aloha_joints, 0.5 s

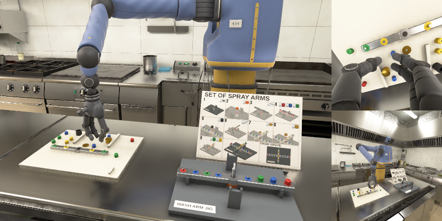R joints 97 69 -125 89 -61 3 -136, 675 -674 70, -1 1 -100, -41 -91 0, 24, tips 0 -24 177, 15 23 178, -15 22 178. Torso joints 898. Base. Camera 1562 -193 565, -92 -17 -36, -18 98 0
[1.685, 1.197, -2.180, 1.545, -1.072, 0.055, -2.365, 0.16, 0.000, -0.024, 0.177, 0.015, 0.023, 0.178, -0.015, 0.022, 0.178, 0.898, 0.000, 0.000, 0.000]

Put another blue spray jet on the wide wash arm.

[1.663, 1.199, -2.184, 1.506, -1.051, 0.060, -2.401, 0.16, 0.000, -0.025, 0.177, 0.015, 0.022, 0.178, -0.015, 0.022, 0.178, 0.898, 0.000, 0.000, 0.000]
